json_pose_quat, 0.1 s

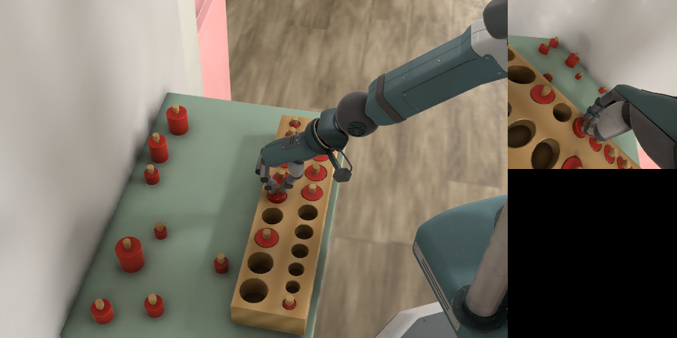R 265 425 89, 5 7 -100, 44 89 9, 5, tips 15 37 124, 23 57 125, 6 57 126. Base. Camera -516 673 1062, 64 -17 -75, -27 -96 -2
{"arm": {"position": [0.265, 0.425, 0.089], "rotation": [0.018, 0.228, 0.973, 0.040], "gripper": 0.005, "thumb": [0.015, 0.037, 0.124], "index": [0.023, 0.057, 0.125], "middle": [0.006, 0.057, 0.126]}, "base": [0.000, 0.000, 0.000]}

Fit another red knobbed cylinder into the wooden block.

{"arm": {"position": [0.265, 0.424, 0.080], "rotation": [0.019, 0.228, 0.973, 0.040], "gripper": 0.000, "thumb": [0.015, 0.046, 0.121], "index": [0.022, 0.052, 0.123], "middle": [0.006, 0.052, 0.123]}}
